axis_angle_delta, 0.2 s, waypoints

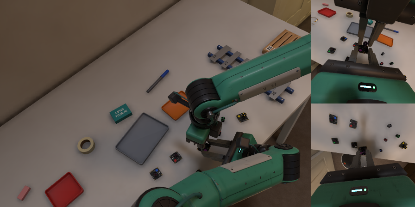R 612 -46 139, -2 2 -100, 37 -93 -2, 18. L 592 -52 115, 83 33 -46, 37 -93 0, 31. Camera 360 204 870, 51 -26 -82, -62 -77 -13

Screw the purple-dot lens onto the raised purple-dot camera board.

right position: 0.0 0.0 0.0; rotation: 0.02 -0.03 1.00 30.8; gripper: 1.7
left position: 0.0 0.0 0.0; gripper: 2.1
